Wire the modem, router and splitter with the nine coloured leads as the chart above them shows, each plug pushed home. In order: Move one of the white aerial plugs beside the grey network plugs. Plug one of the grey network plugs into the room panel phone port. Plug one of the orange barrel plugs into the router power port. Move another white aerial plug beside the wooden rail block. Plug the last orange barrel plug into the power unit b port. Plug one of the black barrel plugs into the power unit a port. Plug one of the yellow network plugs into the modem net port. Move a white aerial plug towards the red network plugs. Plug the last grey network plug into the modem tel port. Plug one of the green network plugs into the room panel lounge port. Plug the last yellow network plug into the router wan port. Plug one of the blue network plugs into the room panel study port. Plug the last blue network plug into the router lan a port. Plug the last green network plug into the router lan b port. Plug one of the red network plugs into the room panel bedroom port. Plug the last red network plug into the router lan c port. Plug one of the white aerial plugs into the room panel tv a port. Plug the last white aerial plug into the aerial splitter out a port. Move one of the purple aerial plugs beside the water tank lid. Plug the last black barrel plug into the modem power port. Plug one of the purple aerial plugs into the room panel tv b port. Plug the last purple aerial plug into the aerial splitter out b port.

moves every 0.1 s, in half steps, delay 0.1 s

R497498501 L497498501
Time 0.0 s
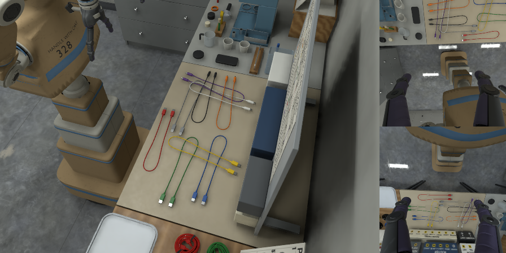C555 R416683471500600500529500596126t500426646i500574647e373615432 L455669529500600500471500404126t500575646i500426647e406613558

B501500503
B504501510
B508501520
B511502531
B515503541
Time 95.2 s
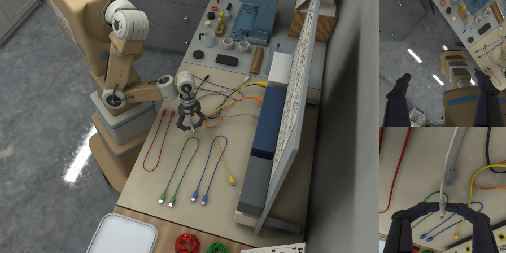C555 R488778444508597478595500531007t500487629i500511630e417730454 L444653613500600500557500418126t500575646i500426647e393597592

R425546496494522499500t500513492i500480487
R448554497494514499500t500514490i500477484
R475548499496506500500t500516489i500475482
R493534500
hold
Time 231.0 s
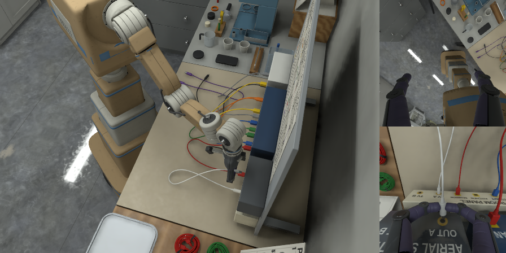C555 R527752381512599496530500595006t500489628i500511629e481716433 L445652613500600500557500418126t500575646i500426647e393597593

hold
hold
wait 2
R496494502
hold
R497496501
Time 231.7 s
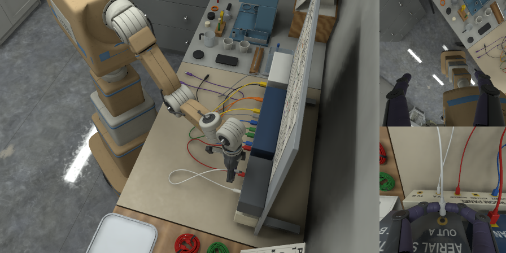C555 R527752381512599496530500595007t500488629i500511630e481716433 L445652613500600500557500418126t500575646i500426647e393597593

hold
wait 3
R500494500501510505500
R504492500503518511500
R505492499502512508500
R503496499501504503500
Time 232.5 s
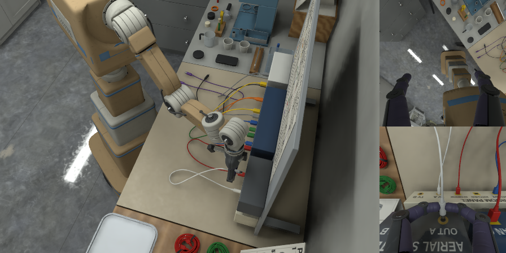C555 R528751381508600497536500593007t500488629i500511630e482715431 L445652613500600500557500418126t500575646i500426647e393597593

R500496500
hold
hold
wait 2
R500498500
R502500501
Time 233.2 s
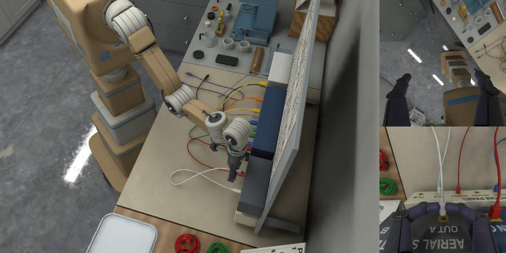C555 R529751381506600497538501593007t500488629i500511630e482714430 L445652613500600500557500418126t500575646i500426647e393597593

R503500499
R504500498
R504498498
R503496499
R505494499t500508496i500488493
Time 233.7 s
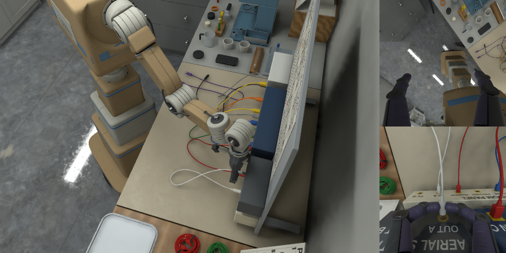C555 R530752380506600497538501593006t500488629i500511630e483713430 L445652613500600500557500418126t500575646i500426647e393597593

R507494497t500510495i500485491
Rt500512494i500482489
Rt500513492i500480486
Rt500514490i500477483
Rt500515489i500475481
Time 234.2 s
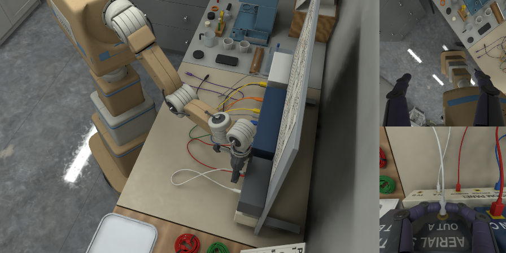C555 R531752380506600497538501593006t500489629i500511630e483712429 L445653613500600500557500418126t500575646i500426647e393597593

Rt500516488i500474480
R505494496
R509494496
R513494494
R513494494
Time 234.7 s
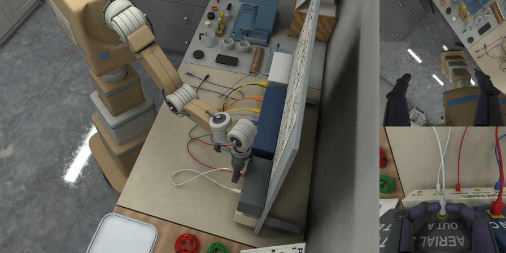C555 R532752380506600497538500593005t500489629i500511630e484712429 L444653613500600500557500418126t500575646i500426647e393597593

R516494493
R517494492
hold
hold
hold
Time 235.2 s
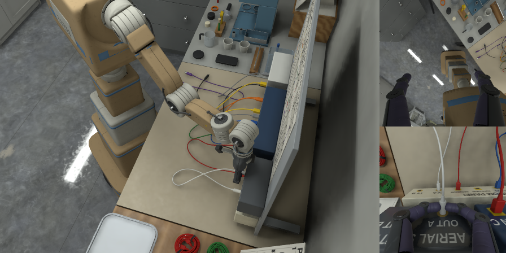C555 R533752380506600497538500593005t500489629i500511630e484710428 L444653613500600500557500418126t500575646i500426647e393597592

hold
R504496498
R498498499500500500500t500512492i500480486
Rt500504497i500492496
Rt500499500i500501500
Rt500497500i500503500
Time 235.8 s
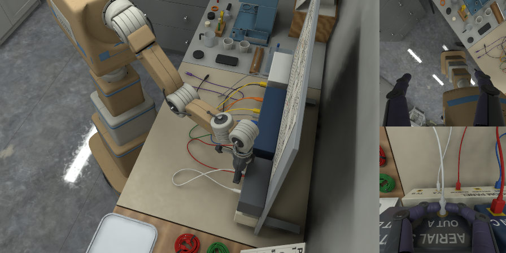C555 R533752380506600497537500593006t500488629i500511630e484711428 L445653613500600500557500418126t500575646i500426647e393597592

R500498500t500495500i500505500
Rt500492501i500507500
Ri500506500
Rt500497501
Ri500501500
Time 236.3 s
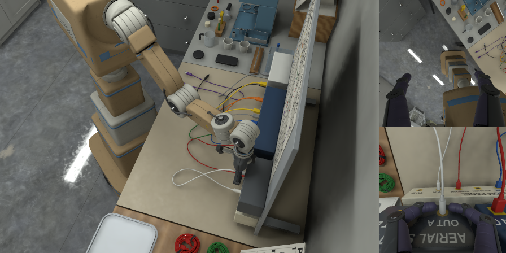C555 R533752380506600497538500593022t500480630i500519630e484711428 L445652613500600500557500418126t500575646i500426647e393597593

Rt500501500
R495494501
R489482503496500491500
R481470507494500480500t500498500i500502500
R473456514490502475500
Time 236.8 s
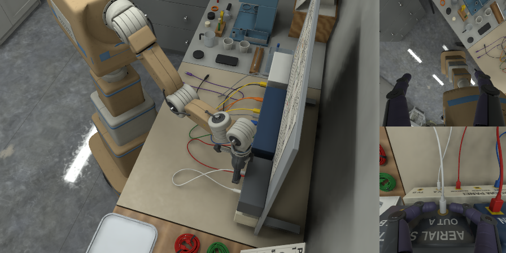C555 R532750380510599495538500593022t500480630i500519630e484712430 L445652613500600500557500418126t500575646i500426647e393597593

R468450525488506474500t500498500e484540546
R478466559486516473500
R495486593485526470500
R505502615486526473500
R508510625487518478500
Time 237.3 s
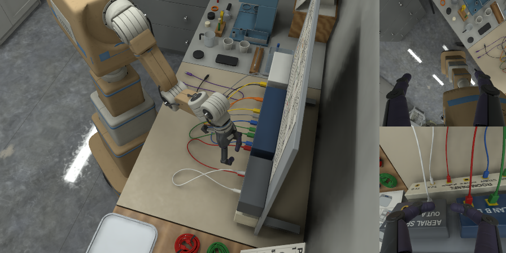C555 R529742395534592479550501586027t500478630i500521630e477726447 L445653613500600500557500418126t500575646i500426647e393597593

R509514627492508483500
R508514629496500488500
R507514631497492489500
R506514632498488492500
R507514631500486493500
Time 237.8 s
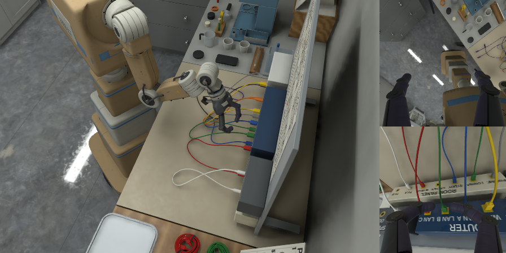C555 R531746428544585471553501585027t500478630i500521630e454735459 L445652613500600500557500418126t500575646i500426647e393597592

R506516632500484493500
R504516631500482493500
R504514629501478494500
R504514629500474496500
R502514628500470496500
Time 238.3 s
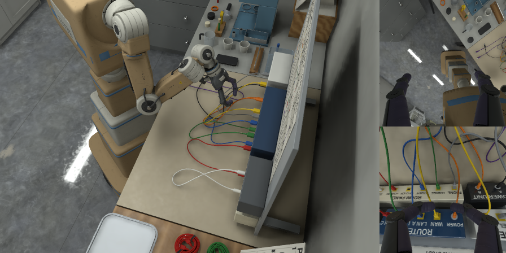C555 R533749463554581476539501592027t500478630i500521630e450734449 L445653613500600500557500418126t500575646i500426647e393597592

R501514625501466494500
R502514628501460494500
R501514622501454494500
R497514616501450494500
R489516610502444497500
